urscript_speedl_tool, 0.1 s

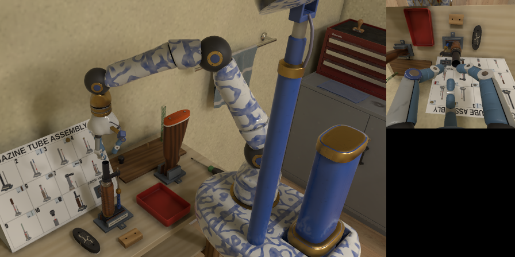R -216 800 1076, 4 100 7, -96 5 -27, 29, tips 0 -23 146, 19 11 146, -19 11 146. Base. Camera 1095, 4 54 84, 100 -7 0

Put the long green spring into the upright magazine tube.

speedl(in_tool([-0.180, -0.118, -0.043, -0.05, 0.02, 0.04]), a=5)
rq_move(202)
set_thumb([0.000, 0.000, 0.000])
set_index([0.000, 0.000, 0.000])
set_middle([0.000, 0.000, 0.000])
set_base([0.000, 0.000, 0.00])
